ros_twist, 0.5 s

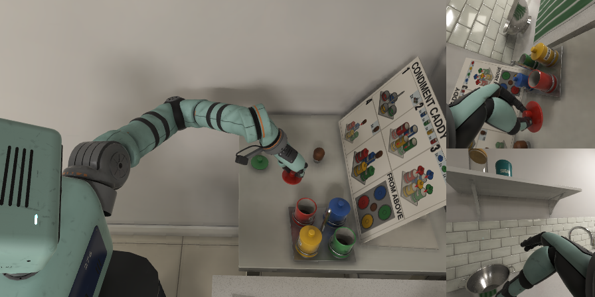R 461 -206 347, 68 52 -51, 72 -58 37, 81, tips 13 -10 103, 18 89 104, 3 89 105. L 481 374 106, 13 30 -94, -91 42 1, 3, tips 13 -28 104, 14 -50 105, 6 -37 54. Base. Camera 387 -188 874, -9 63 -77, 99 13 -2

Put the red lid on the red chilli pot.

right_twist: {linear: {x: 0.000, y: -0.001, z: 0.000}, angular: {x: 0.00, y: 0.00, z: 0.00}}
right_gripper: {position: 0.081}
right_thumb: {thumb_x: 0.000, thumb_y: 0.000, thumb_z: 0.000}
right_index: {index_x: 0.000, index_y: 0.000, index_z: 0.000}
right_middle: {middle_x: 0.000, middle_y: 0.000, middle_z: 0.000}
left_twist: {linear: {x: 0.071, y: -0.140, z: -0.004}, angular: {x: 0.00, y: 0.00, z: 0.00}}
left_gripper: {position: 0.000}
left_thumb: {thumb_x: 0.000, thumb_y: 0.000, thumb_z: 0.000}
left_index: {index_x: 0.000, index_y: 0.000, index_z: 0.000}
left_middle: {middle_x: 0.000, middle_y: -0.002, middle_z: -0.003}
cmd_vel: {linear: {x: 0.000, y: 0.000}, angular: {z: 0.000}}
